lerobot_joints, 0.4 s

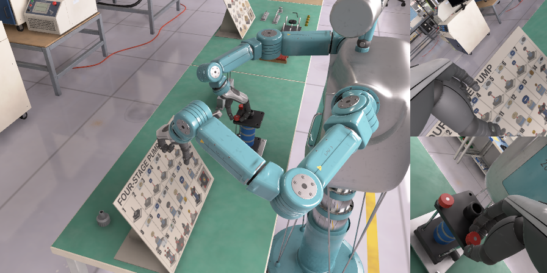R joints 92 -3 -95 57 115 -111 -134, 422 -16 988, 0 0 -100, -95 -32 0, 20, tips 15 30 125, 25 65 126, 6 65 126. L joints 64 70 -37 96 88 -76 2, 506 386 1108, -5 -13 -99, -94 34 0, 44, tips 15 -6 124, 15 -87 125, 6 -44 74. Torso joints 337. Base. Camera 191 1106 1783, 24 -75 -62, -95 -30 0
{"right_j1.pos": 91.9, "right_j2.pos": -3.0, "right_j3.pos": -95.0, "right_j4.pos": 57.4, "right_j5.pos": 114.9, "right_j6.pos": -111.1, "right_j7.pos": -134.5, "right_grip.pos": 21, "right_thumb_x.pos": 15.4, "right_thumb_y.pos": 29.8, "right_thumb_z.pos": 124.7, "right_index_x.pos": 24.6, "right_index_y.pos": 65.1, "right_index_z.pos": 126.0, "right_middle_x.pos": 6.3, "right_middle_y.pos": 65.0, "right_middle_z.pos": 125.7, "left_j1.pos": 64.1, "left_j2.pos": 70.1, "left_j3.pos": -37.1, "left_j4.pos": 95.8, "left_j5.pos": 88.4, "left_j6.pos": -76.3, "left_j7.pos": 2.3, "left_grip.pos": 46, "left_thumb_x.pos": 14.8, "left_thumb_y.pos": -6.1, "left_thumb_z.pos": 124.4, "left_index_x.pos": 14.7, "left_index_y.pos": -87.3, "left_index_z.pos": 125.5, "left_middle_x.pos": 6.4, "left_middle_y.pos": -43.6, "left_middle_z.pos": 74.1, "t1.pos": 337.3, "forward.pos": 0.0, "left.pos": 0.0, "turn_left.pos": 0.0}

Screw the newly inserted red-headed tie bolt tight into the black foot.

{"right_j1.pos": 89.9, "right_j2.pos": 10.8, "right_j3.pos": -90.8, "right_j4.pos": 69.9, "right_j5.pos": 121.7, "right_j6.pos": -91.1, "right_j7.pos": -97.8, "right_grip.pos": 3, "right_thumb_x.pos": 16.4, "right_thumb_y.pos": 42.7, "right_thumb_z.pos": 120.5, "right_index_x.pos": 22.9, "right_index_y.pos": 59.2, "right_index_z.pos": 123.1, "right_middle_x.pos": 6.3, "right_middle_y.pos": 58.3, "right_middle_z.pos": 123.2, "left_j1.pos": 64.2, "left_j2.pos": 70.2, "left_j3.pos": -37.1, "left_j4.pos": 95.8, "left_j5.pos": 88.5, "left_j6.pos": -76.4, "left_j7.pos": 2.3, "left_grip.pos": 46, "left_thumb_x.pos": 14.8, "left_thumb_y.pos": -6.2, "left_thumb_z.pos": 124.4, "left_index_x.pos": 14.7, "left_index_y.pos": -87.5, "left_index_z.pos": 125.5, "left_middle_x.pos": 6.4, "left_middle_y.pos": -43.4, "left_middle_z.pos": 73.7, "t1.pos": 336.4, "forward.pos": 0.1, "left.pos": 0.1, "turn_left.pos": 0.0}
